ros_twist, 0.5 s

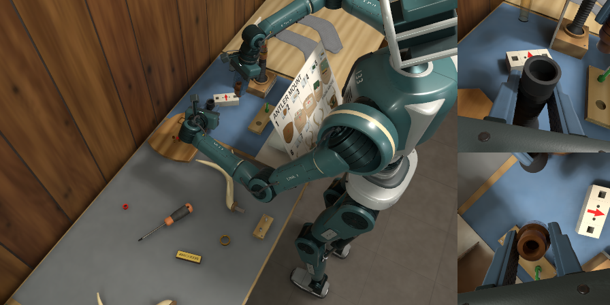R 519 14 185, 10 24 -97, 92 -39 0, 32. L 577 104 132, 26 -88 -40, -96 -28 1, 30. Base. Camera -32 837 1187, 34 -47 -82, -82 -58 -1

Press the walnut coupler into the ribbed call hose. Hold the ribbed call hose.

right_twist: {linear: {x: 0.035, y: 0.032, z: -0.018}, angular: {x: 0.00, y: 0.01, z: -0.69}}
right_gripper: {position: 0.000}
left_twist: {linear: {x: -0.046, y: -0.097, z: -0.074}, angular: {x: -0.01, y: 0.00, z: -0.43}}
left_gripper: {position: 0.000}
cmd_vel: {linear: {x: 0.000, y: 0.000}, angular: {z: 0.000}}
